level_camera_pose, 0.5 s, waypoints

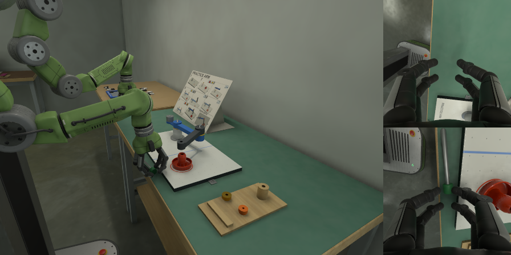R -126 433 662, 13 99 8, 85 -15 50, 19, tips 18 -19 145, 18 16 145, -18 16 145, -18 -15 145. L -331 361 1134, -1 100 0, 81 0 58, 36, tips 18 26 146, 18 -26 146, -18 -26 147, -18 26 147. Base. Camera 461, 1 38 93, 100 -2 0
R468608416513599508585485550019t500500500i500500500m500500500r500500500 L417590534499600500581500558036t500500500i500500500m500500500r500500500 B500500500

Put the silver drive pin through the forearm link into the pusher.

R467610415513599509585485550029t500496502i500506502m500507502r500493502 Lt500499500
